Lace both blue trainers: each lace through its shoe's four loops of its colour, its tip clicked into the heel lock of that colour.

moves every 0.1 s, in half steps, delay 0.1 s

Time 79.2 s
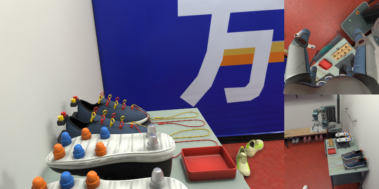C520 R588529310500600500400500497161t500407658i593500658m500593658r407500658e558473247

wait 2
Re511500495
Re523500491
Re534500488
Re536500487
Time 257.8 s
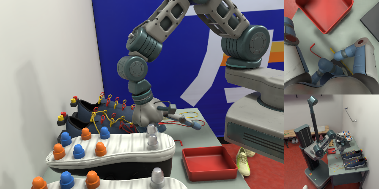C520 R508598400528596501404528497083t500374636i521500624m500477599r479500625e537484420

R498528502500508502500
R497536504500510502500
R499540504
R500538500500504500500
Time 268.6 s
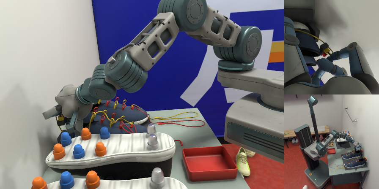C520 R426571414428550548462413532083t500374636i508500636m500477598r493500636e525500399

R502502500
hold
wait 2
Rr502500502
Rr489500508
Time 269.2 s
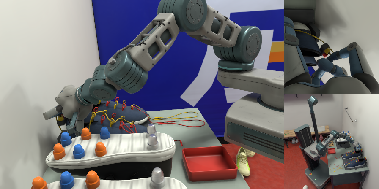C520 R426572414428550548462413532083t500374636i508500636m500477598r493500636e525500399

hold
Rr488500507
Rr488500506
Rr488500506
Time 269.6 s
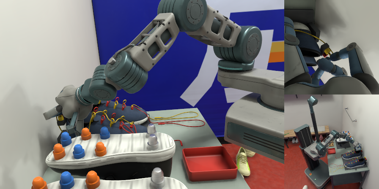C520 R426572414428550548462413532083t500374636i506500634m500477598r482500644e525500399

Rr487500505
Rr487500505
Rr487500504
Rr486500504
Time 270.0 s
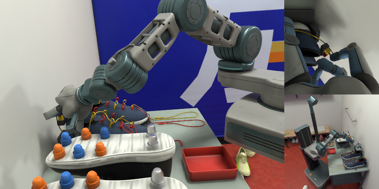C520 R426572414428550548462413532083t500374636i506500634m500477598r467500651e525500399

Rr486500503
Rr486500502
Rr487500502
R498498502r490500502
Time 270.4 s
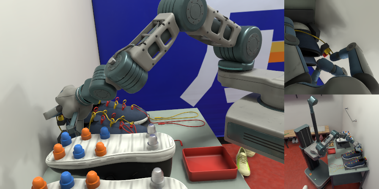C520 R426572414428550548462413532083t500374636i506500634m500477598r451500655e525500399

Rr493500502
R498492502r494500502
R498484502r494500501
R500478502r496500501
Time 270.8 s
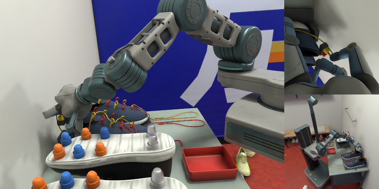C520 R426570414428550548462413532083t500374636i506500634m500477598r441500657e525500399

R502474500
R504470501495498493500
R506466501488496484500
R509464505483494478500
